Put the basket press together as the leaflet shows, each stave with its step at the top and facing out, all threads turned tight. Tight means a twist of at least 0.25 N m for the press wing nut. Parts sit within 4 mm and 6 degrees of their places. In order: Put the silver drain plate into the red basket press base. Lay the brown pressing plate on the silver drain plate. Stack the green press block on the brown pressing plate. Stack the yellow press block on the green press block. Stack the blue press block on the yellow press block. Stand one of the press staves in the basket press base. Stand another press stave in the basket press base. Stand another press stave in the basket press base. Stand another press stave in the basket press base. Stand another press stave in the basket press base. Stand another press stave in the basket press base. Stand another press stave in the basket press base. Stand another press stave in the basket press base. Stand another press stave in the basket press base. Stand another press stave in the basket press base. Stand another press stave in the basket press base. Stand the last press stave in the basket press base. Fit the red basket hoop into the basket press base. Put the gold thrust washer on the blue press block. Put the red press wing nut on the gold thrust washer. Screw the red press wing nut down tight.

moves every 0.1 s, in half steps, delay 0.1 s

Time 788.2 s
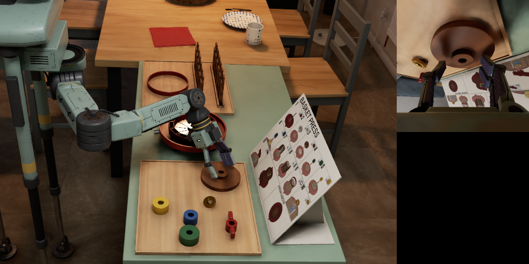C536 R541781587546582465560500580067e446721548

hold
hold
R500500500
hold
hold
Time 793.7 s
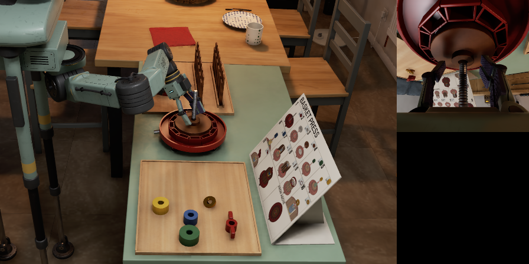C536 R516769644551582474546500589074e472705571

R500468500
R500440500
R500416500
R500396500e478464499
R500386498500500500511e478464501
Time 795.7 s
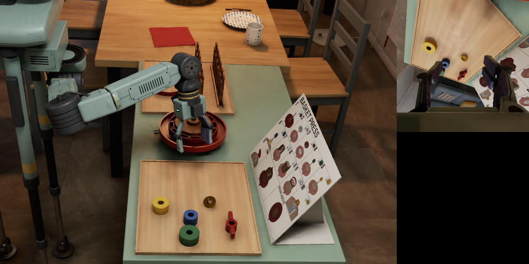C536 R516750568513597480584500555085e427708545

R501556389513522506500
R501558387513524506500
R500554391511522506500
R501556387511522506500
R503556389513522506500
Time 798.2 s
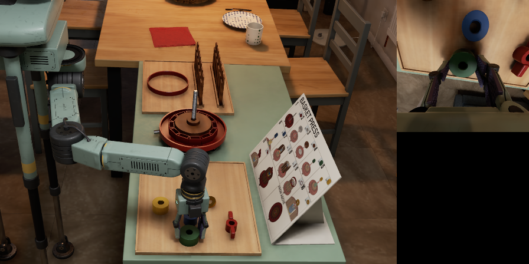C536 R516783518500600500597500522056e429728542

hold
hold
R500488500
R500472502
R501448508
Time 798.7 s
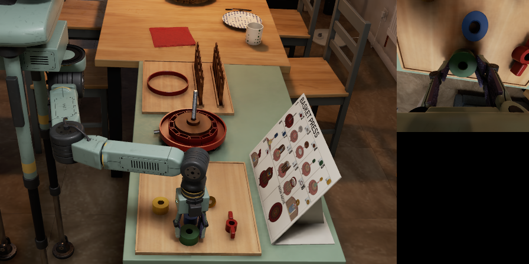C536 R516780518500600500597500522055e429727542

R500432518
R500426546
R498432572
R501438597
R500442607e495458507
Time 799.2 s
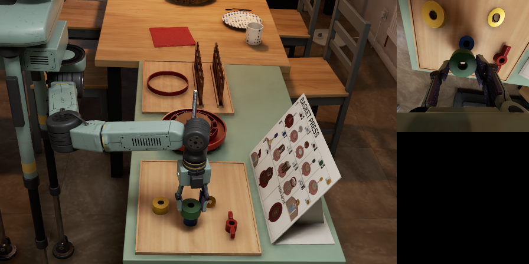C536 R516764530500600500597500522054e428719543

R500446609e498446512
R501446615e504448515
R501446615
R501448611
R501448611
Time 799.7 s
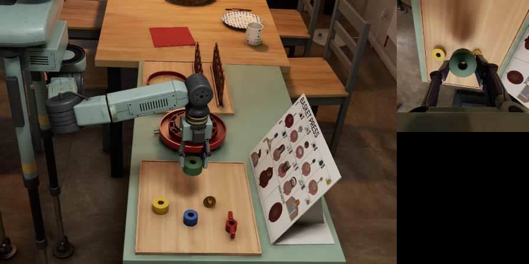C536 R516748563500600499597500522054e429705547

R501446615
R501448617
R499452615e541476524
R501460615
R501468617
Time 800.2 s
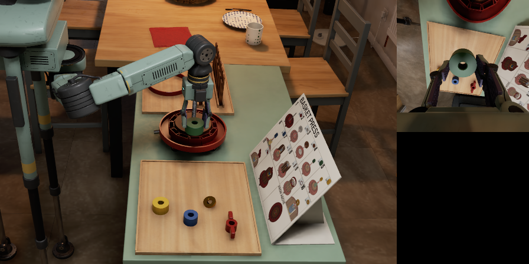C536 R516734595500600500597500522053e439696553

R500476621
R499482625
R502490623e563486543
R500496619e573506542
R500500607e571514542
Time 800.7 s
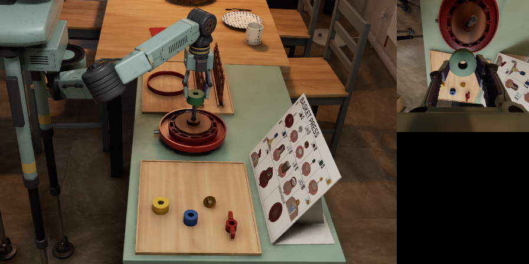C536 R516730628500600499597500522053e456691565

R499500595e557506542
R501500565e534496533
R501500536
R500500516
R499500506
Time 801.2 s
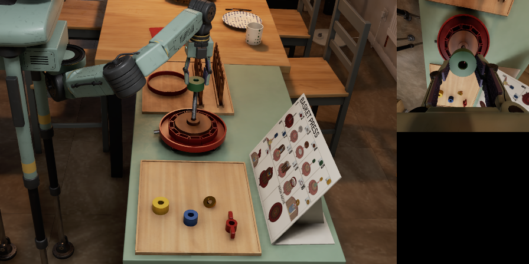C536 R516730643500600500597500522053e465691573

hold
hold
R502508498
R504518497
R503524496
R500524498
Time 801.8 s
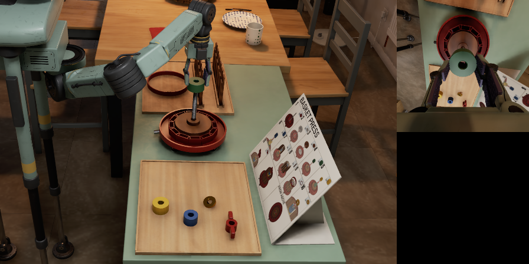C536 R517733643500600500597500522053e465692572

R500526500
R500532500
R500548500
R500562498
R502572500
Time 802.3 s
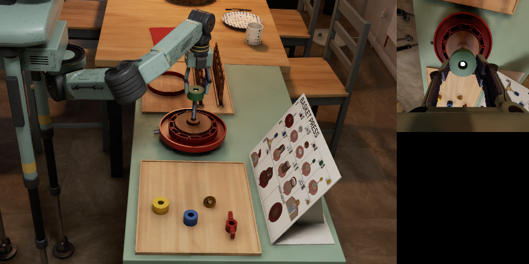C536 R517743643500600500597500522053e466697570

R500574500
R500566500
R500556500
R500540500
R500524500
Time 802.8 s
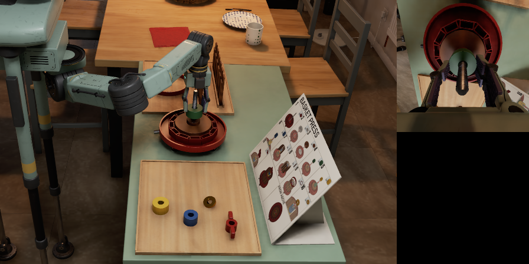C536 R517761643500600500597500522053e468705567

R500512500
R500506500500500500531
hold
R500500500
hold
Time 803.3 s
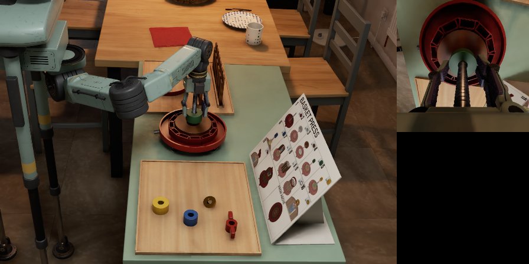C536 R517764643500600500597500522065e468706567

hold
hold
hold
R500486500
R500470500
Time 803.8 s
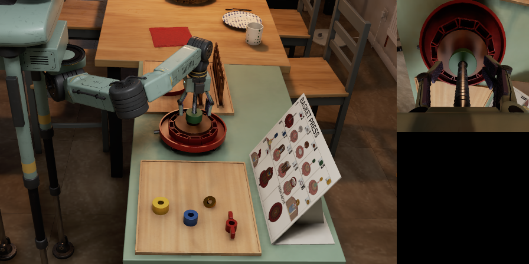C536 R517763643500600500597500522085e468705567

R500446500
R500424500
R500410500
R498414498500500500492
R496434485
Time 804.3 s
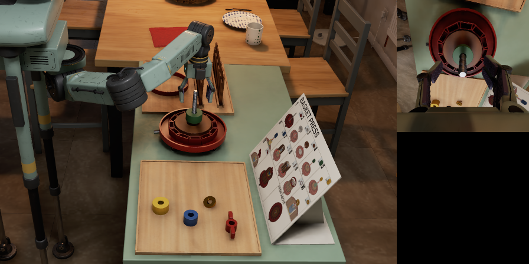C536 R517744643500600500597500522085e466697570

R492468471
R489502446
R484526425
R478540406
R474546394
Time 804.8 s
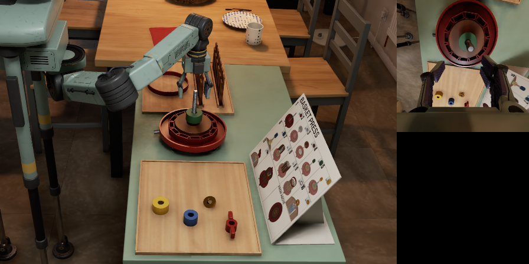C536 R514742630500600500597500523077e455700559

R474548390e421538441
R474546392
R474546392
R474548390
R474548390
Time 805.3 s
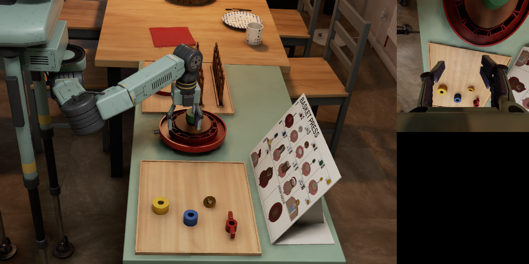C536 R506755600500600501597499523077e433712545

R472548389
R474546392
R474546394
R474548390
R476546394
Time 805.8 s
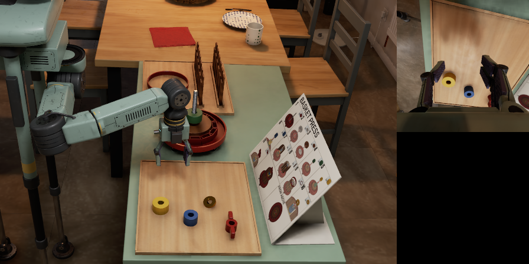C536 R499768569500600501597500523077e413724540

R477542402
R481534419
R487522444
R493514465
R498506484
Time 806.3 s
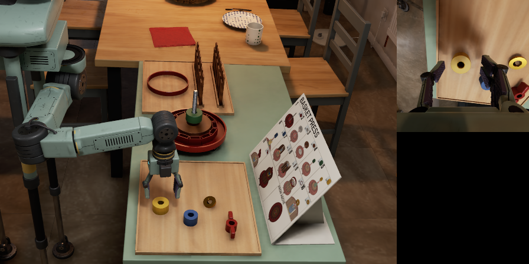C536 R494777548500600501597500523077e404729540

hold
R500500502
hold
R500502500
R500508500
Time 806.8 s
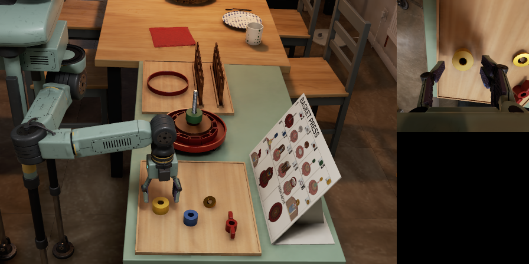C536 R494778547500600500597500522077e404729540

R500516502
R500524502
R500530502
R500526502
R500520500500500500460
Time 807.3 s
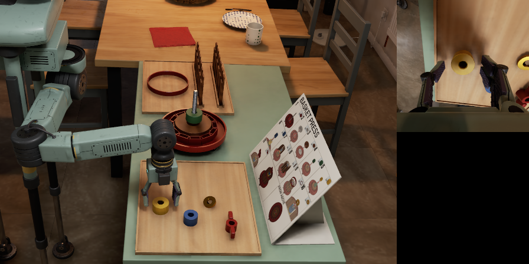C536 R494783547500600500597500523077e404732540

R500512500
R500506500
hold
hold
hold
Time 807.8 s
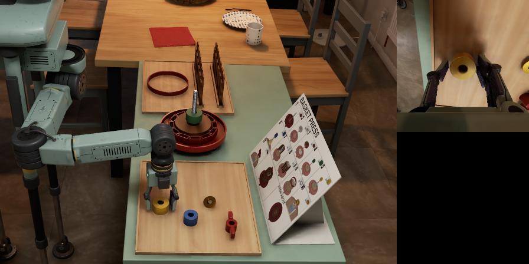C536 R494786547500600500597500523053e404733540

hold
hold
hold
R500488500
R500472502
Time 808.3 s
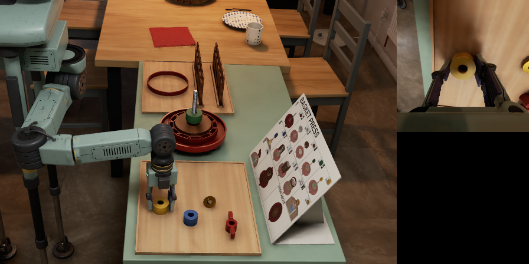C536 R494786547500600500597500523049e404732540

R502452512
R508436527
R515430556
R519432583e533428508
R523432598e541420511
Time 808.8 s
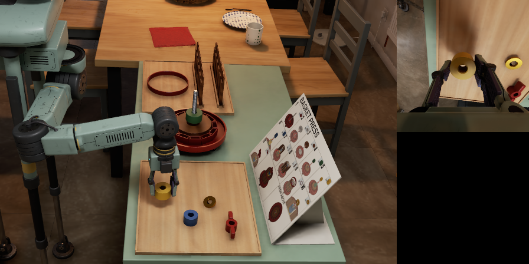C536 R496770556500600500597500523049e409720541

R523432598
R523430600
R523430600
R525428602
R524430604
